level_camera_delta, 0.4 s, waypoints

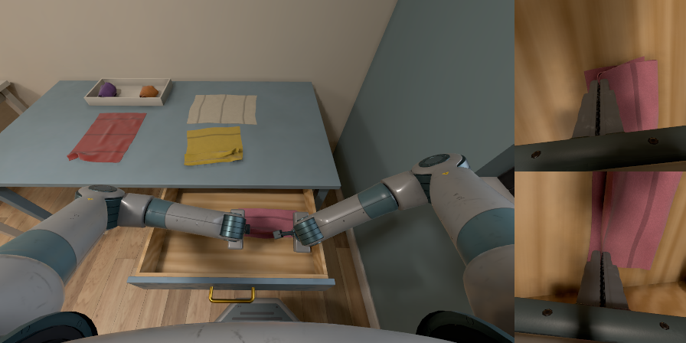R 149 813 317, 1 94 34, 3 -34 94, 3. L -68 813 326, 1 94 34, 4 -34 94, 2. Base. Head 0 52. Camera 1517, 0 79 61, 100 0 0

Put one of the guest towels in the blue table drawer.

R501500500500500499510 L500500499501500500515 B500500500
